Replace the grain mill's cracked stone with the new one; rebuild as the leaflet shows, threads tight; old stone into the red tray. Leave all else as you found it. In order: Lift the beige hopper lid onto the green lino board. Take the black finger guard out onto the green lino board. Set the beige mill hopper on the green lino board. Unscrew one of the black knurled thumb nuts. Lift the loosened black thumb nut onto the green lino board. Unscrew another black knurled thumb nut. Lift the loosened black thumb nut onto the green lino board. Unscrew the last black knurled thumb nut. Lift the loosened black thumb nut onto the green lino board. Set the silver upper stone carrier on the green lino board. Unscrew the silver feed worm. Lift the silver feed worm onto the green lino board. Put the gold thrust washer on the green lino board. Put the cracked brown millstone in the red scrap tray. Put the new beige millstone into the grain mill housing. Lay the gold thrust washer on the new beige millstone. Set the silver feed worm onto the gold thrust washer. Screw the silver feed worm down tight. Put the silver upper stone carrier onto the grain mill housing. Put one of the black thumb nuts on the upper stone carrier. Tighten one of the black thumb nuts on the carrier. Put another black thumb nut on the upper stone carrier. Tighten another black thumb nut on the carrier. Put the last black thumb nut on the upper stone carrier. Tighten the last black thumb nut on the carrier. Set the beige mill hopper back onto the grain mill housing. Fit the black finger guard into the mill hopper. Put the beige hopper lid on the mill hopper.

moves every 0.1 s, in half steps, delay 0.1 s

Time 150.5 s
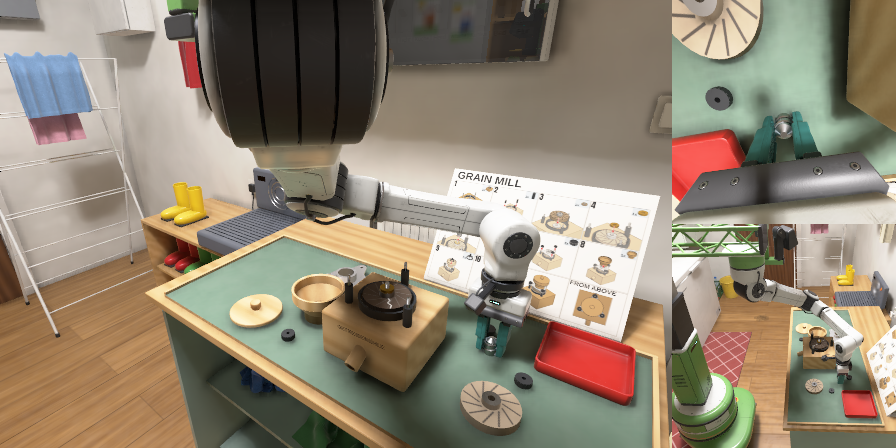C522 R569623391500600500422500563034e486540397

hold
R498498497
R498490497
R499476498
R500456497
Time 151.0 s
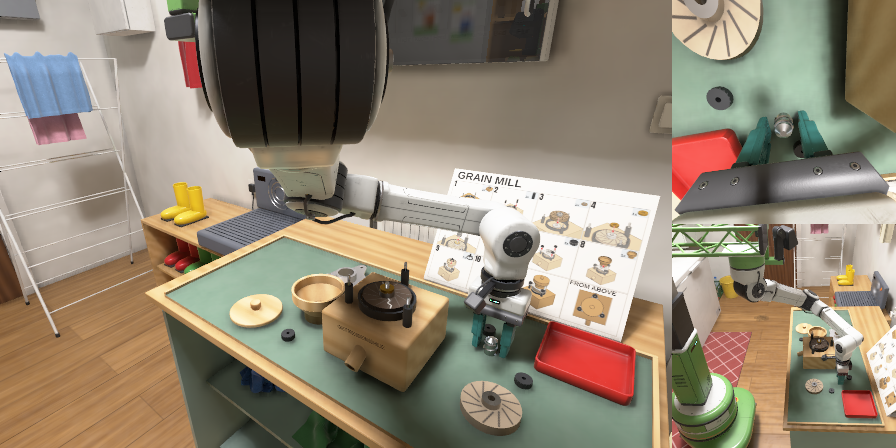C522 R568620391500600500422500563040e485540398

R495438496
R473420500e491468514
R448408504e466458518
R423406508e440458513
R407410510e425464504
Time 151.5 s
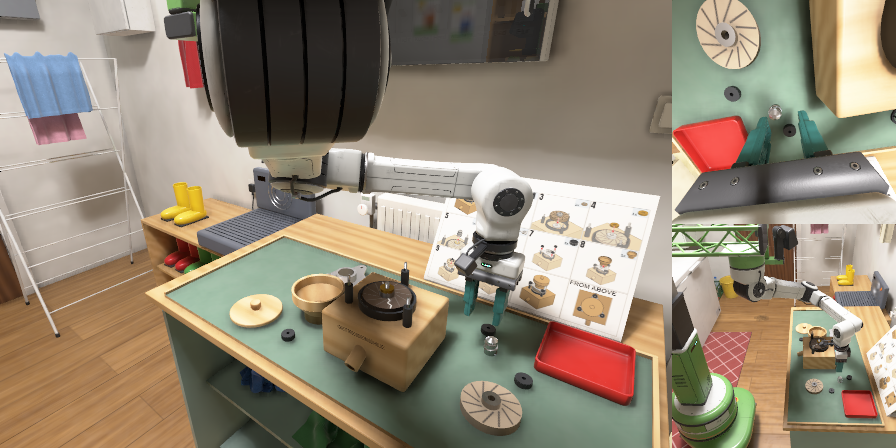C522 R559600392500600500422500563040e474529402

R396416511e415460496
R390424510e412460489
R387428513e408458481
R387436513
R397458510
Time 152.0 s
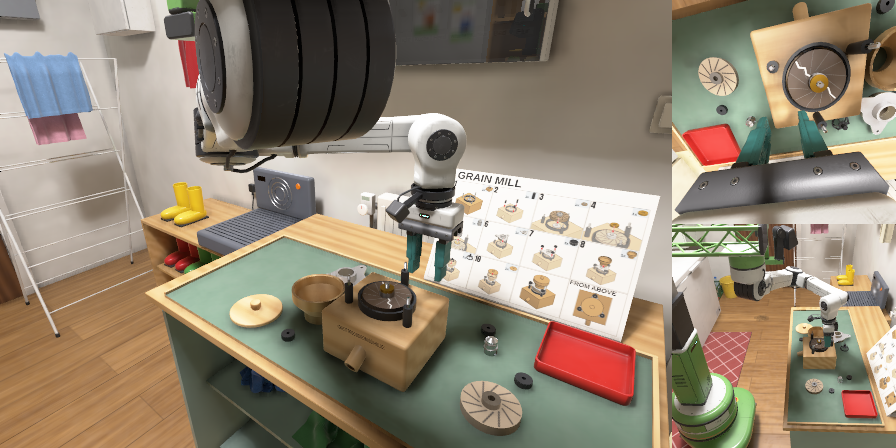C522 R531580395500600500422500563040e444516396

R418484507
R451504504
R481516502
R496516498
R499510498
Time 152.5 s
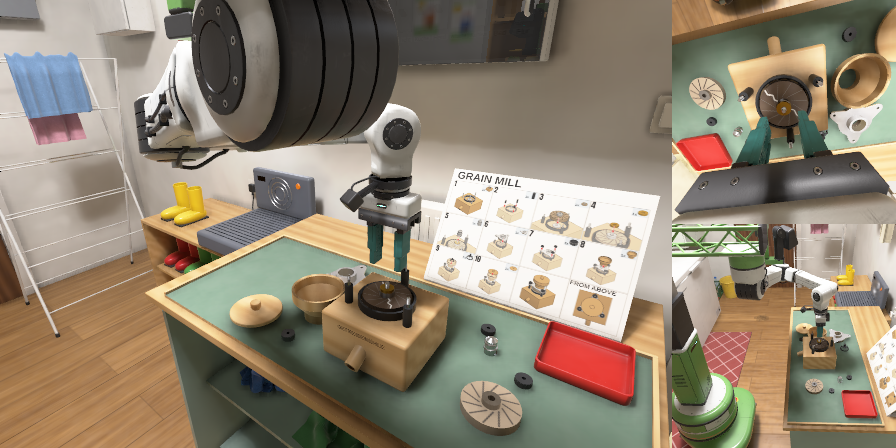C522 R519580397500600500422500563040e433515389

hold
hold
hold
R499520496502498499500
R499540496
R500550497e530536510
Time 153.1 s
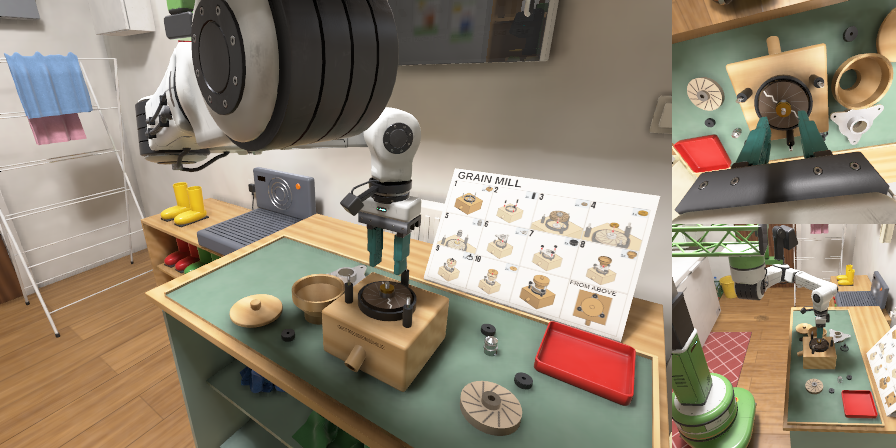C522 R519583397500600501422500562040e433518389

R499548498e531530512
R499534498
R499516498500500500478
hold
hold
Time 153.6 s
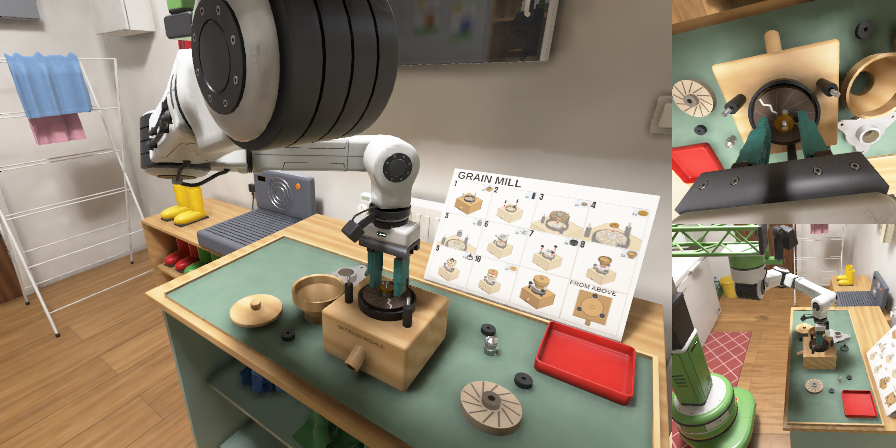C522 R520592397500600500421500562040e434521388

hold
hold
hold
hold
hold
R499490498500500500490
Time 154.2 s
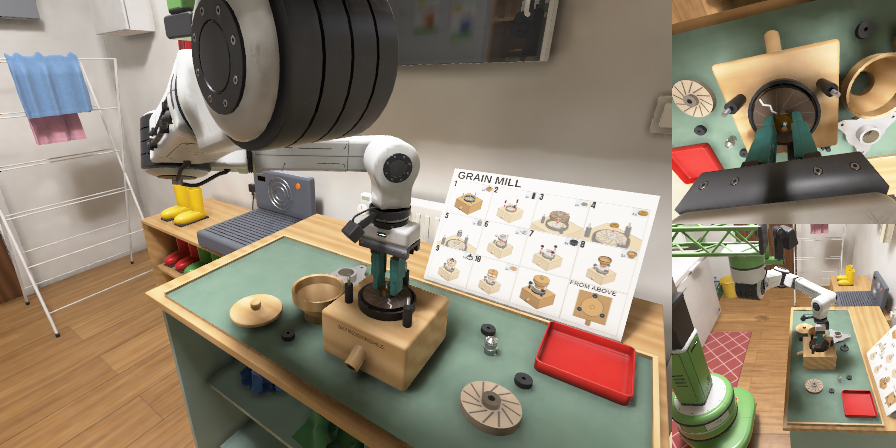C522 R520592397500600500421500562025e434521388

R499478498
R498462497
R504454495
R528466487
R558490477
